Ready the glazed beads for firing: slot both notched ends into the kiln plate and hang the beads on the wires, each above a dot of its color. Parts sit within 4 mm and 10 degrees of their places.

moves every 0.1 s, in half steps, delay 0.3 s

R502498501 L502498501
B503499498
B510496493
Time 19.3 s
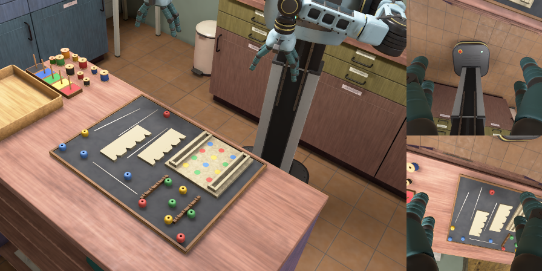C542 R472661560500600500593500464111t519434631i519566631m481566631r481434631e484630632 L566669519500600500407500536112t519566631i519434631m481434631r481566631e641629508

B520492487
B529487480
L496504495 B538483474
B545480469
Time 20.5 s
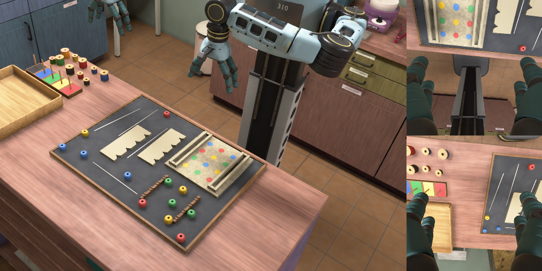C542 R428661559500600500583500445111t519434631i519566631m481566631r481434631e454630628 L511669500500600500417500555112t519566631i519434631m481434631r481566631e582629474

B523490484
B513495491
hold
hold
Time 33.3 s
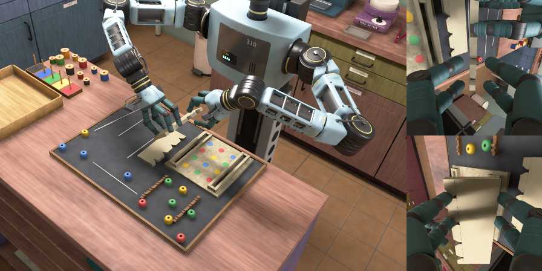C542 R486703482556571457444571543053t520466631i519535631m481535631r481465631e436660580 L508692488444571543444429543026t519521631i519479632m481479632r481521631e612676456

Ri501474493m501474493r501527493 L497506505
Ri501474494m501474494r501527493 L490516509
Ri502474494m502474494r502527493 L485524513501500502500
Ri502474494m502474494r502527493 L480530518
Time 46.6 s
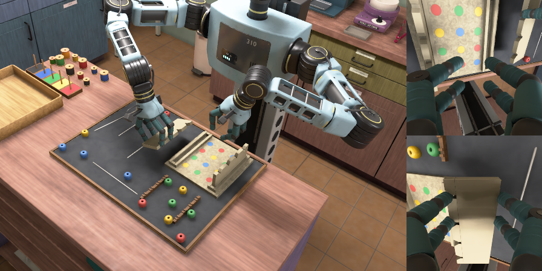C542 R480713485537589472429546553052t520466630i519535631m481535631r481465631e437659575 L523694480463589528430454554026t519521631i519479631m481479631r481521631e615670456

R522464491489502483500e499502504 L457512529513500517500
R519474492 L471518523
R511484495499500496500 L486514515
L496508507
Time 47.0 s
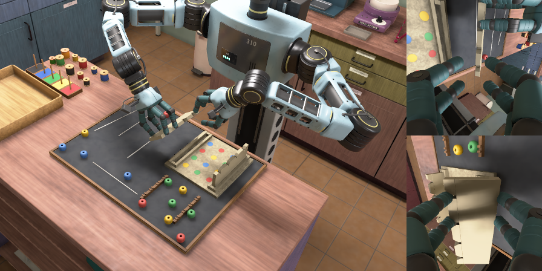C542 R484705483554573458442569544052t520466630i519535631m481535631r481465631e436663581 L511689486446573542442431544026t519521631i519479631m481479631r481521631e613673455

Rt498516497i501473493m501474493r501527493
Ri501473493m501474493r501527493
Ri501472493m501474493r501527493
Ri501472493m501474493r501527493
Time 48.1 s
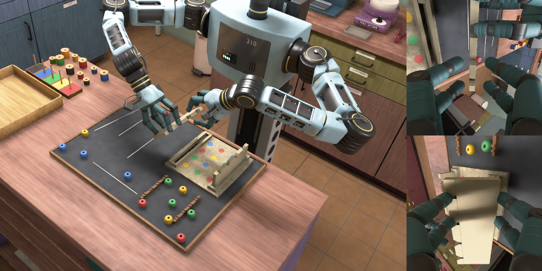C542 R486702482556571457444570543052t519466630i519535631m481535631r481465631e436662580 L508692488444571543444429543026t519521631i519479631m481479631r481521631e612674455

Ri502472493m502473493r502527493
Ri502472493m502474493r502527493
Ri502472493m502474493r502527493 L499502502
Ri502472493m502473493r502527493 L493510506499502502500
R501498504501500498500i502472493m502473493r502527493 L487522512499502504500
Ri502472493m502473493r502527493 L478532519499504504500
Ri502472493m502474493r502527493 L476538524
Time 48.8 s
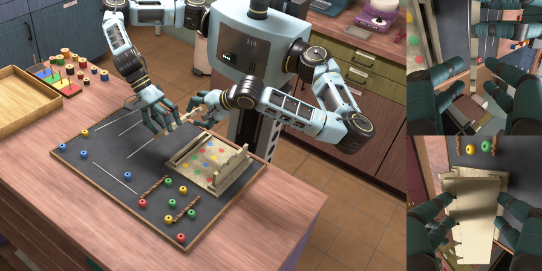C542 R486702482556571457444570543052t519466630i519535631m481535631r481465631e436662580 L507693488444571543444429543026t519521631i519479631m481479631r481521631e611674455

Ri502472493m502474493r502527493 L474536524
Ri502472493m502473493r502527493 L477530521501500502500
Ri502472493m502473493r502527493 L484520515
Ri502472493m502473493r502527493 L492510509
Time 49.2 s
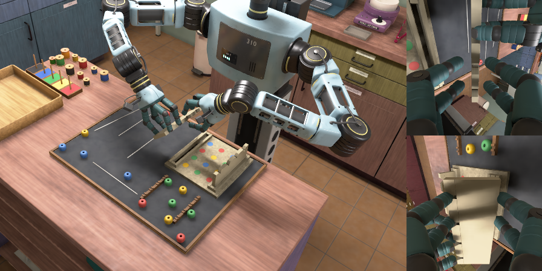C542 R486703482556571457444571543052t519466630i519535631m481535631r481465631e436662580 L503698491444570544446428544026t519521631i519479631m481479631r481521631e608677455

Ri502472493m502474493r502527493 L497504505
Ri502472493m502474493r502527493
Ri502472493m502473493r502527493
Ri502472493m502473493r502527493
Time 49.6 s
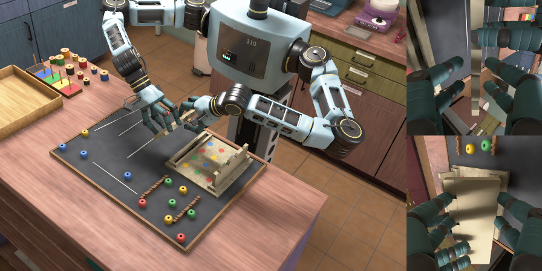C542 R486703482556571457444571543052t519466630i519535631m481535631r481465631e436662580 L501701493443569544446428544026t519521631i519479631m481479631r481521631e606679455

Ri502472493m502473493r502527493
Ri502472493m502474493r502527493 Lt500496500i500505500m500505500r500495500
Ri502472493m502474493r502527493 L502498501498500501500
Ri502472493m502473493r502527493 Lt500496500i500505500m500505500r500495500
Ri502472493m502473493r502527493 L502498501498502501500t500496500i500505500m500505500r500495500
Ri502472493m502473493r502527493 L501500504t500496500i500505500m500505500r500495500
Ri502472493m502474493r502527493 L501500504500500500500t500496500i500505500m500505500r500495500
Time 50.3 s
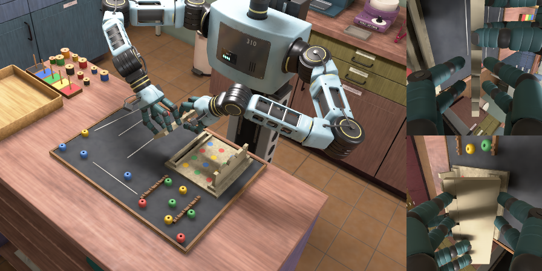C542 R486703482556571457444571543052t519466630i519535631m481535631r481465631e436662580 L501701493443569544446428544020t519518631i519482631m481482631r481518631e606679455

Ri502472493m502474493r502527493 Lt500496500i500505500m500505500r500495500
Ri502472493m502473493r502527493 Lt500496500i500505500m500505500r500501500
Ri502472493m502473493r502527493 Lt500498499i500505498m500505498r500495498
Ri502472493m502473493r502527493 Lt500491496i500514493m500514493r500484493
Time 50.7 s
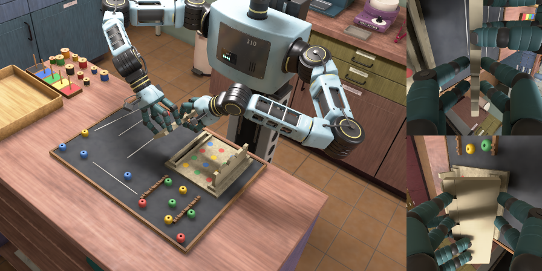C542 R486703482556571457444571543052t519466630i519535631m481535631r481465631e436662580 L501701493443569544447428545009t519513631i519488631m481488631r481513631e606679455

Ri502472493m502473494r502527493 Lt500485492i500522487m500522488r500475487
Ri502472493m502473494r502527493 Lt500484492i500524486m500523487r500474486
Ri502472493m502473494r502527493 Li500523487
R501498502500500500500t499508499i501486498m501486498r501514498 L502498501
Rt500499500i500499500m500500499r500499500
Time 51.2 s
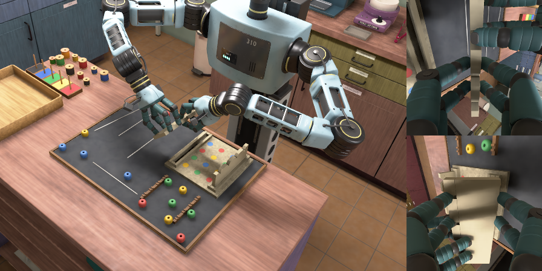C542 R486703482556571457444571543052t519466630i519535631m481535631r481465631e436662580 L501701493443569544447428544005t519511630i519490631m481490631r481511631e606679455

Rt500498500i500502500m500502500r500498500
Rt500496500i500504500m500504500r500496500
R499496504t500490500i500509500m500509500r500491500
R496490507t499489500i500510500m500510500r500490500
R489482512499500502500t499493500i500506500m500506500r500493500
R478474519497498503500t499498500i500502500m500502500r500498500
R470470526494496508500 L502498501499500498500
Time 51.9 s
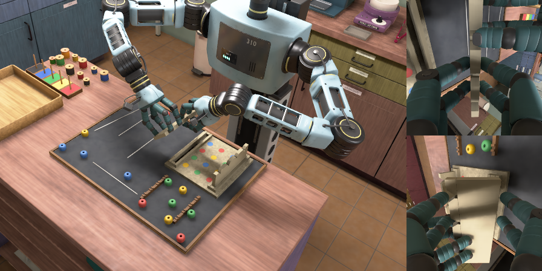C542 R485702482556571457444571543067t519458631i519542631m481542631r481458631e436662580 L501702493443570544446428544005t519511630i519490631m481490631r481511631e606679455

R461472530488492516500i500499500m500499500r500501500 L505500503496500493500
R453478532479486527500 L507502504490500486500
R449488534472482539500 L510506505483500478500
R446494535466478548500 L514508506478500467500
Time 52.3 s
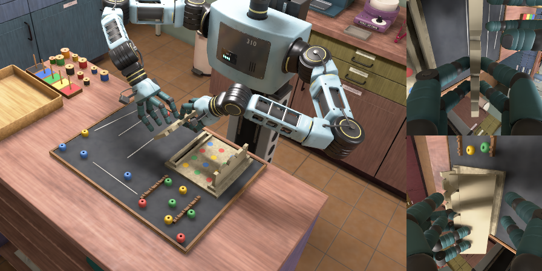C542 R481698486554571456440570540075t518454631i519546631m481546631r481454631e435661585 L501702493444570544445429544005t519511630i519490631m481490631r481511631e606679455

R446500535461476553500 L519512507471500457500
R446502537459474554500 L523516508466500448500
R446504537459474554500 L524518510463500444500
R446502535459474554500 L523520508463500444500
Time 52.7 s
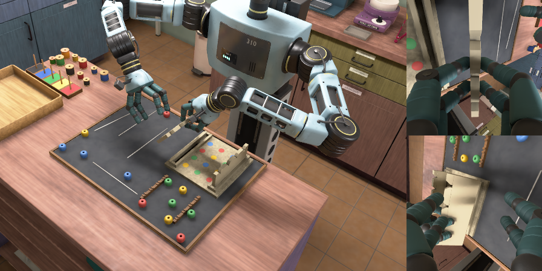C542 R471696491541574448421558520075t518454631i519545631m481545631r481454631e435660595 L503704494458583535434445551005t519511630i519490631m481490631r481511631e599675454

R446504535459474554500 L521522508464500450500
R448504534461476553500 L519522507469500457500
R451504531465478550500 L516522506476500467500
R460502526471482542500 L511518503483500478500
